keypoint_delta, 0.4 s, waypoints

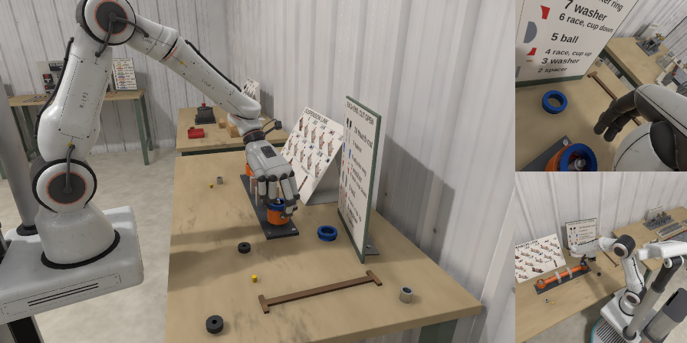R 45 451 834, 0 100 -1, 54 -1 -84, 70, tips 12 20 176, 33 112 178, 9 112 178, -14 57 93, -31 56 85. Base. Camera 549, -1 38 93, 100 3 0

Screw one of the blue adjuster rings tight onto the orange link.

R506502534495499503500500496t510499501i500500500m500500500r500500499l501500499 B500500500
